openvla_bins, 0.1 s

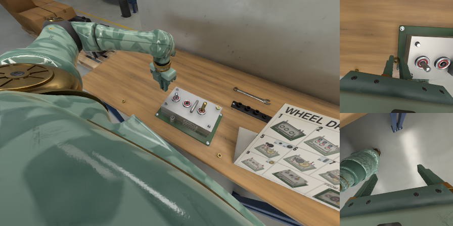R 445 512 178, 1 50 86, 77 55 -32, 110. L -29 -126 560, 1 49 87, 74 58 -33, 16. Base. Head 40 60. Camera 539, 0 -50 -87

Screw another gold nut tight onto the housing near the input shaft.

128 128 128 128 128 128 255 130 140 116 128 124 121 0 128 128 128 128 128
